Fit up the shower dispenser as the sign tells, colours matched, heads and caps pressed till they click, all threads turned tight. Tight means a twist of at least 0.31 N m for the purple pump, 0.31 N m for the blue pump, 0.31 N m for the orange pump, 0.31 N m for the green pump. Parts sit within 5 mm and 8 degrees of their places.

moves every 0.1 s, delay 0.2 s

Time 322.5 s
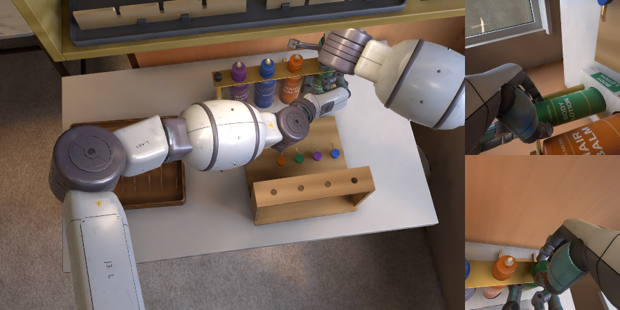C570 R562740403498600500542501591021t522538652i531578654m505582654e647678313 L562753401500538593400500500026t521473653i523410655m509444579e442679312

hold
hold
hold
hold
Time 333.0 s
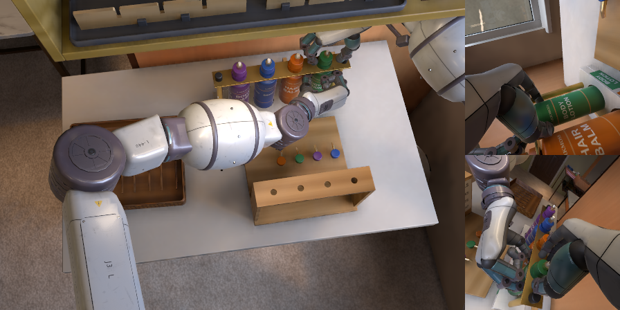C570 R562740404500600500400500500044t522526653i530590654m506591654e644697312 L561753402500537593400500500026t523473653i522410655m509444579e442679313

Rt500503500i500496500m500496500
Rt500503500i500496500m500495500
Rt500503500i500496500m500501500
Rt500504500i500496500
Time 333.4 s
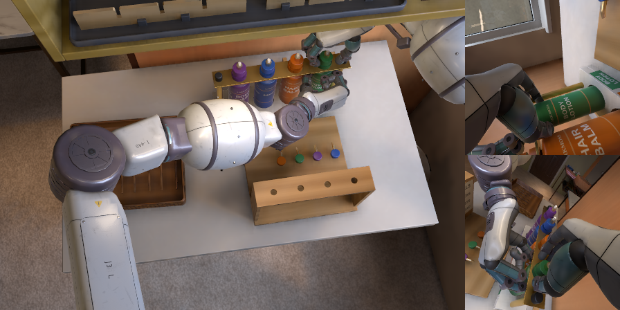C570 R563740403500600500400500500036t522530653i530585654m506586655e645697312 L561753402500537593400500500026t523473653i522410655m509444579e442679313

Ri500496500
R501501500500512500500t499504500i500496500
R500501500500528500500t499504500i500501500
R501501499500539500500
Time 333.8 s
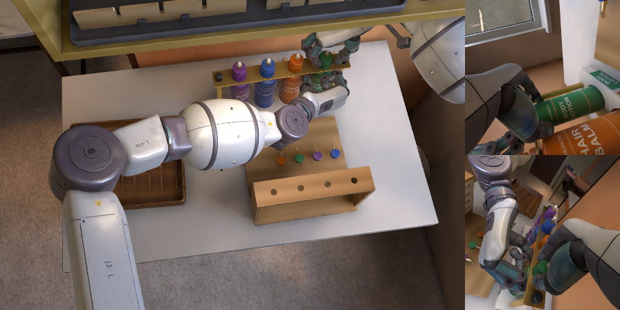C570 R563740403500600500400500500030t522534653i530581654m506587655e645697312 L561753402500537593400500500026t523473653i522410655m509444579e442679313

R501501499500542500500t500504500
R500501499501541501500
R499501499501540501500t500503500e516503486
R499503500501536500500t500504500e506516490
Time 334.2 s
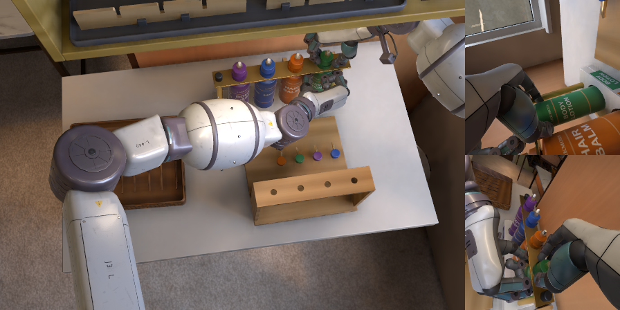C570 R563740402501600499414501551027t521538653i530583655m506588655e656696304 L562753402500537593400500500026t522473653i522410655m509444579e442679313

R500505501501529500500m500499499e500520494
R501507501501524500500t500501500
R502508501500521500500t502510497i500493499m500494499
R502507501500521499500t504523491i499485495m500489497
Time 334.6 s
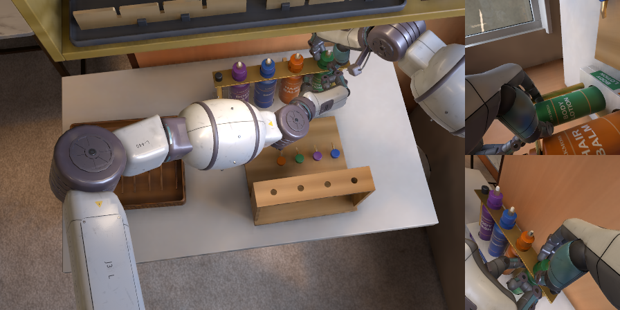C570 R562740402499600500445500583024t520541653i530582654m506590655e658701301 L562753402500537593400500500026t522473653i522410655m509444579e442679313

R502507501500521499500t505534485i499479493m500486496
R503506501500518499500
Rm500486496
Ri499483494
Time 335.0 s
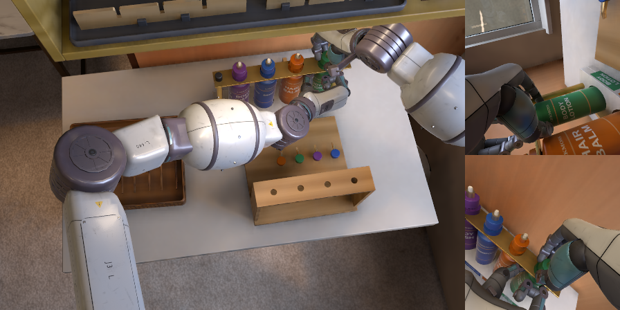C570 R561741402499600501469499595019t520544652i531577653m506589654e656703302 L562753402501537593400500501026t522473653i523409655m509444579e442679313

R504506501
hold
R504506501499502499500
R504506501499507499500
R504506501499513499500
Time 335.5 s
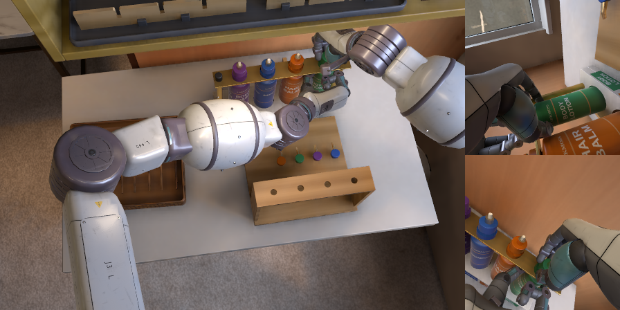C570 R561741402499600501474499597018t520544652i531576653m506589654e656703302 L562753401501537593400500501026t522472653i523409655m509444579e442679312

R504506501499512500500
hold
Rt507531486m500485495
hold
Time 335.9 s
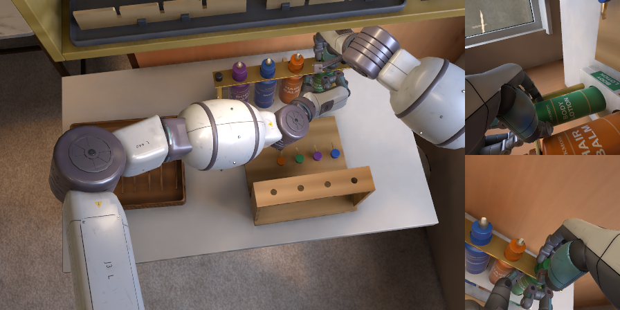C570 R561741402499600501486499599018t520545652i531576653m507589654e654704303 L562753401501537593400500501026t522472653i523409655m509444579e442679312

hold
hold
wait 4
Rt508531486i498484494 Lt507465489
hold
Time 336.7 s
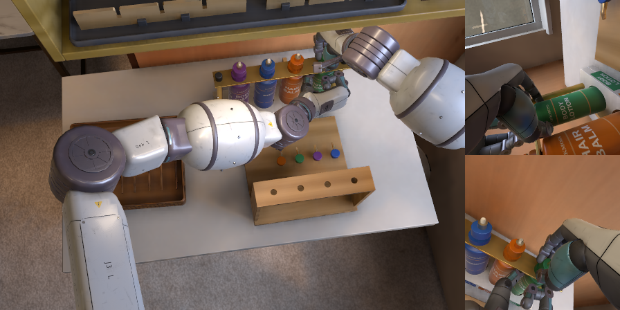C570 R561741402499600501486499599017t520545652i531576653m507589654e654704303 L562753401501537593400500501026t522472653i523409655m509444579e442679312

hold
hold
hold
hold
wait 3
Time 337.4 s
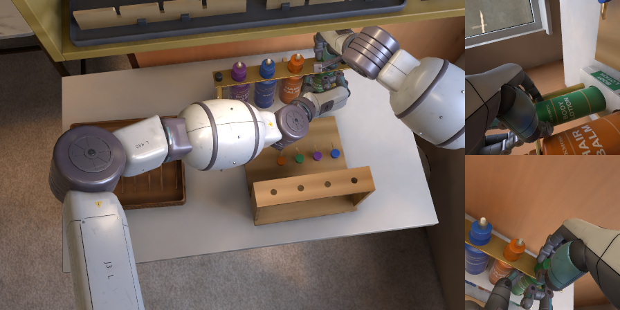C570 R561741402499600501486499599017t521545652i531576653m507589654e654704303 L562753401501537593400500501026t522472653i523409655m509444579e442679312

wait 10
Rt509531486
hold
hold
hold
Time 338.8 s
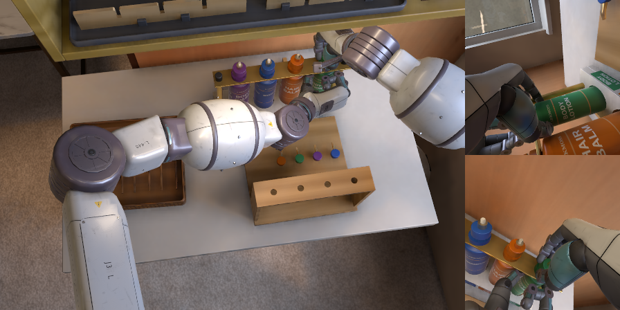C570 R561741402499600501486499599017t521545652i531576653m507589654e654704303 L562753401501537593400500501026t522473653i523409655m509444579e442679312

hold
hold
hold
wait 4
Lt508465489
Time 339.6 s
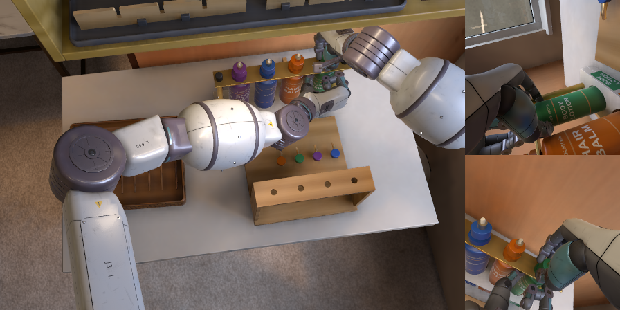C570 R561741402499600501486499599017t521545652i531576653m507589654e654704303 L562753401501537593400500501026t522472653i523409655m509444579e442679312

hold
R503506501499504499500
R502506501499509499500 L497501502
R500506501499512499500e493499506 L498501501
R499506500499514499500
R500505500499511499500
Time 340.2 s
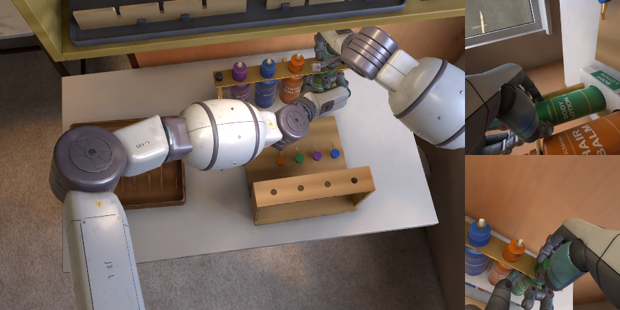C570 R561741402499600501490499599017t521545652i531576653m507589654e654704304 L562753401501537593400500501026t522473653i523409655m509444579e442679313

L499501501
R502505500498503500500
hold
hold
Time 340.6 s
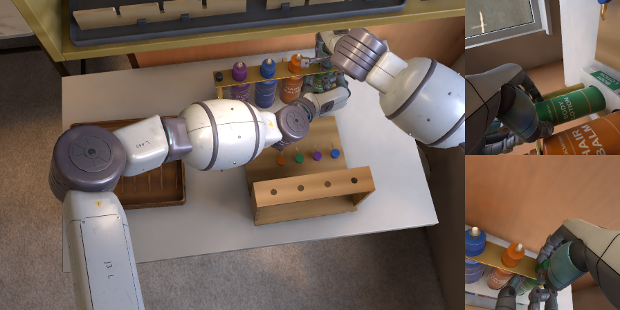C570 R560741402500600501503499600017t520545652i531575653m507589654e651704306 L562753401501537593400500501026t523473653i523410655m509444579e442679313

hold
hold
R501505501499506499500
R500505502499511499500
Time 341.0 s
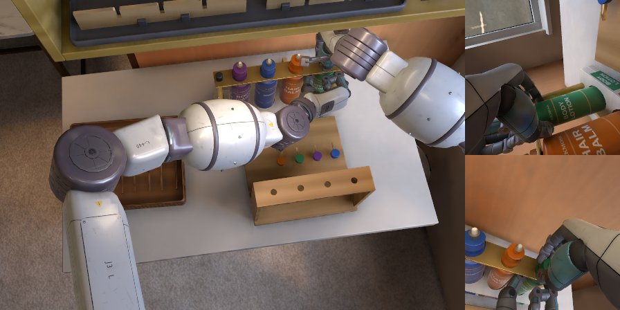C570 R560741402499600501503499600017t520545652i531575653m507589654e651704306 L562753401501537593400499501026t523473653i523410655m509444579e442679313

R499505502499514500500
R499505502499513500500t512532486i498486495m499483495
R501505501499509500500
Rt515532486
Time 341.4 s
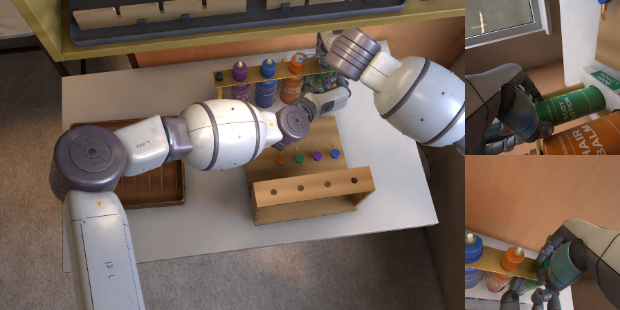C570 R560741402500600501514499599017t518545652i531574652m507590654e649704307 L562753401501537593400499501026t523473653i523410655m509444579e442679313

hold
hold
hold
R501505501
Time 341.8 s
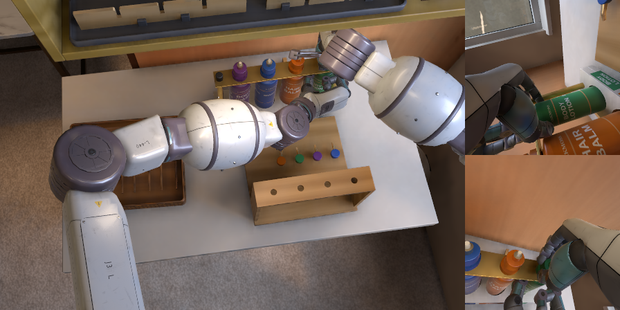C570 R559741403500600501520499598016t517545652i529574652m507590654e647705308 L562753401501537593400500502026t523473653i523410655m509444579e442679313

Rt516533486
hold
Rt514527489i500490497m500486496 Lt506470492i504530492
Rt505511497i500496499m500494499 Lt502489498i501512498
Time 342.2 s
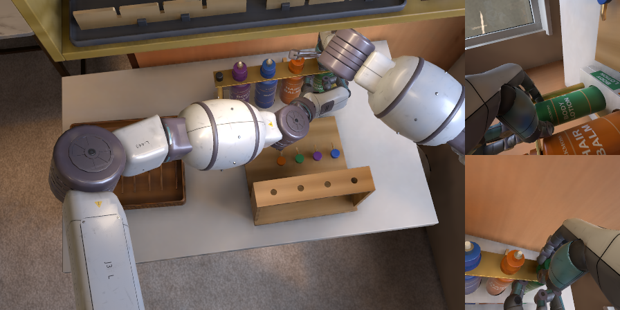C570 R559741403500600501520499598016t517545652i529574652m506590654e647705308 L562753401501537593400500502026t523473653i523410655m509444579e442679313

Rt500500499i500501500m500500501 Lt500501500i499500500
Rt501500500m500501500 Li500499500
Rt502501500i499501500
Rt502501500i499501500m500501500 Lt500501500i500501500
Rt501499500i500503500m499502500 Lt501503500i500499500
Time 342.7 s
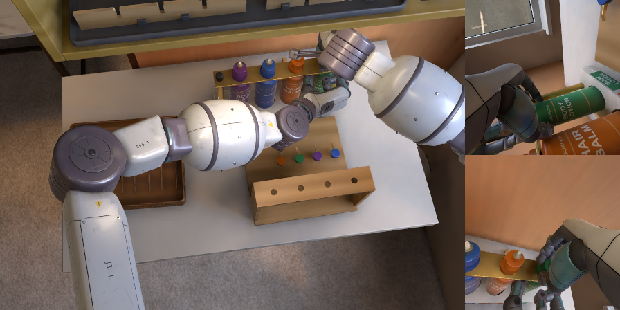C570 R560741403500600501520499598020t515542652i530575652m507591654e647705308 L562753401501538593400500501029t522475654i522407655m509444579e442679313

Rt502492500i500510501m499507500 Lt500507500i500496500m500501503
Rt503485501i500517502m499510500 Lt499508500i499494500m500501507
Rt503486501i500520503m499507500 Lt499508500m500500507
Rt503491501i500519503m500501501 Lt498508500i499499500m500500507
